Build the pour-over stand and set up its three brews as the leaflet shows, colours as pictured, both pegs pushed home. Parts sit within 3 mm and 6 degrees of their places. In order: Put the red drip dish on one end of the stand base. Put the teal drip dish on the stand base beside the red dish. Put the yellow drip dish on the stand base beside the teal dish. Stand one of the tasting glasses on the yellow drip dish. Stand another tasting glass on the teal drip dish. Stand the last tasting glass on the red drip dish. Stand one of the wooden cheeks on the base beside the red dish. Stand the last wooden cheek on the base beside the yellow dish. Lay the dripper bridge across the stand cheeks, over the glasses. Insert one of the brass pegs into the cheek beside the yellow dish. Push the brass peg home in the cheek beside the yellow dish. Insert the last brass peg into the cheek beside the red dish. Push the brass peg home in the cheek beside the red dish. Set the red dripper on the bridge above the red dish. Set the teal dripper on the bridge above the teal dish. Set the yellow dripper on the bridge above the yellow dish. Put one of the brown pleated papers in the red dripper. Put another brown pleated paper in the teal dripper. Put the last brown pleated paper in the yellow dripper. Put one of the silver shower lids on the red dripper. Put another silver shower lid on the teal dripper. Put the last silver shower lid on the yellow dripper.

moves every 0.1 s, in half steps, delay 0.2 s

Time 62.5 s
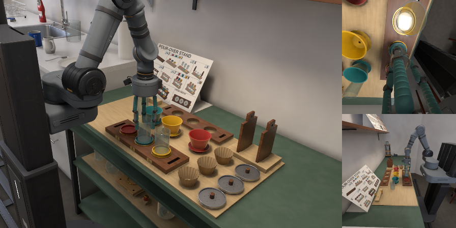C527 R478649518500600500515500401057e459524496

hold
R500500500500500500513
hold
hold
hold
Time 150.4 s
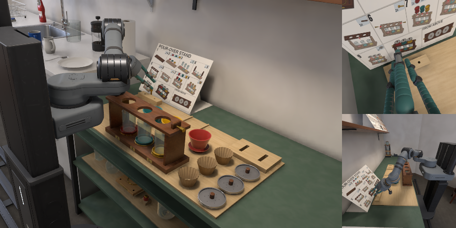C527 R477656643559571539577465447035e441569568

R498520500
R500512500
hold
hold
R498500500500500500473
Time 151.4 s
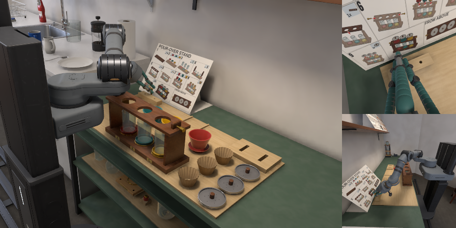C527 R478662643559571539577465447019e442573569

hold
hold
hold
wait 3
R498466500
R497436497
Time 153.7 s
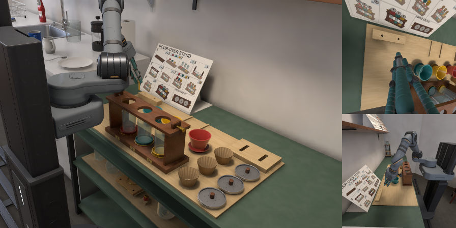C527 R462639614540591512590459514018e442539558

R475480453468478503500
R475480451468478503500
R476478453470478503500
R476478453468478505500
R475478453468478505500
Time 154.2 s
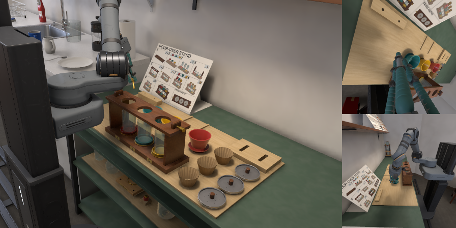C527 R456633601537593495585469543018e440533557

R476478453468478503500
R477478451470476503500
R477478451470478503500
R476478453468478503500
R476478453468478503500
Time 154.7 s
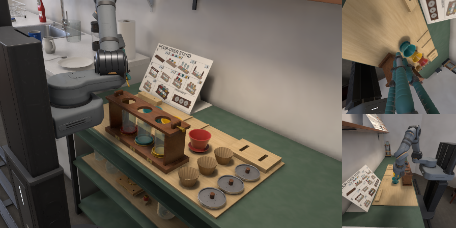C527 R450627589536591479575485564018e436530557

R476478453468478503500
R477476451470478503500
R476476453470478503500
R478478455468478503500
R479480460468478503500
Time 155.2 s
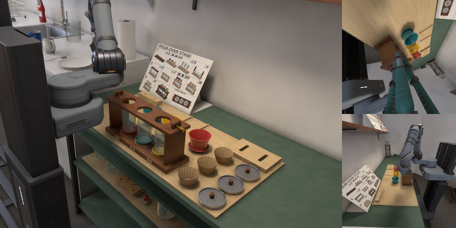C527 R444621576540584463560507580018e431528557

R485488470475482502500
R491494479481486502500
R494498484483488502500
R494502484485488503500
R490526481490492500500
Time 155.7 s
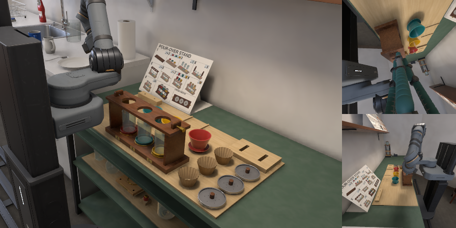C527 R440617567546574452544528585018e425528559

R487550476496498499500
R491550485
R497534495e501520502
R500520500e507512496
R500510498501500502500e502504499
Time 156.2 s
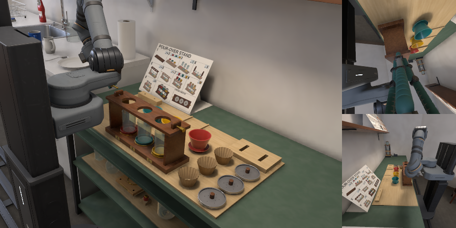C527 R437626562549570448539535585018e420533563

R500504500
R500502502
hold
hold
hold
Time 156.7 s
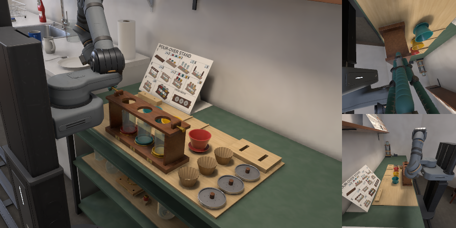C527 R437628562548571449539535585018e421534562

hold
R499504498501500502500
R499508496503500503500
R499508496503500503500
R499508496503502503500
R501506494
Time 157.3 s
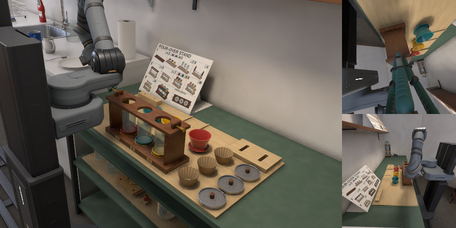C527 R437629562548572450538535586018e421534562

R506504493501500502500
R506500493
R508500492
R508500492498500500500
R508500494
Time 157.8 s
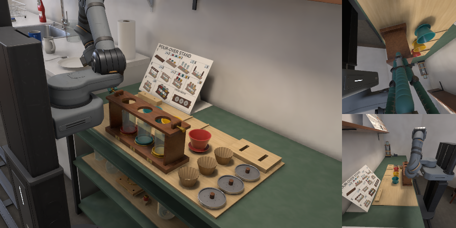C527 R438630560546574451538534586018e423534560

R508500494499500498500
R508500492499500498500
R508500492
R506500493499500498500
R503500497
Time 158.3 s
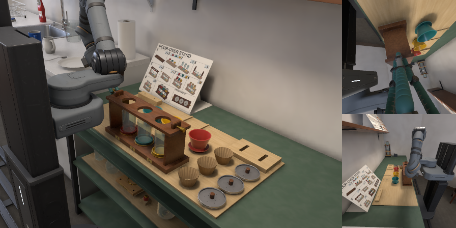C527 R440630558547573450539535586018e423533560

hold
hold
hold
R500500500500500500513
hold
hold
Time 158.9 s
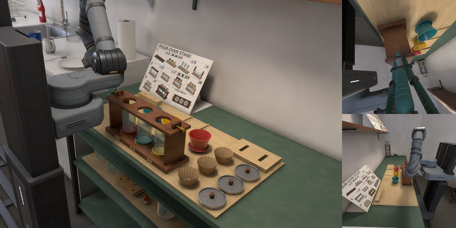C527 R441630557547572449539535585018e423533560

hold
hold
hold
R497494503
R489482512
R489480512
